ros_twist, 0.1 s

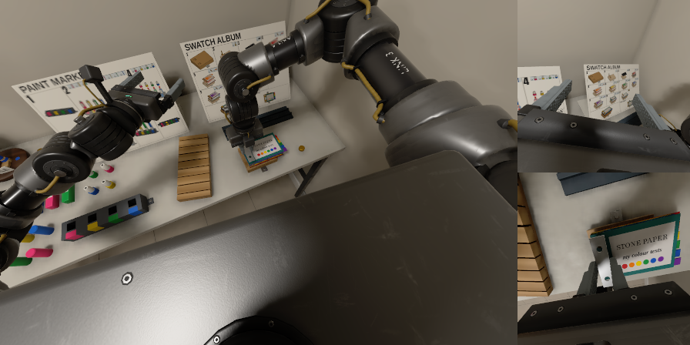R 460 -84 883, 0 0 -100, 11 -99 0, 23. L 580 105 1122, 85 -51 -13, -52 -86 0, 110. Base. Head -18 65. Camera 108 -19 1429, 41 -13 -90, -30 -95 0

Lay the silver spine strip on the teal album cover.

right_twist: {linear: {x: 0.001, y: 0.001, z: -0.021}, angular: {x: 0.00, y: 0.00, z: 0.00}}
right_gripper: {position: 0.017}
left_twist: {linear: {x: 0.000, y: 0.000, z: 0.000}, angular: {x: 0.00, y: 0.00, z: 0.00}}
left_gripper: {position: 0.110}
cmd_vel: {linear: {x: 0.000, y: 0.000}, angular: {z: 0.00}}
head: {pan: 0.00, tilt: 0.00}
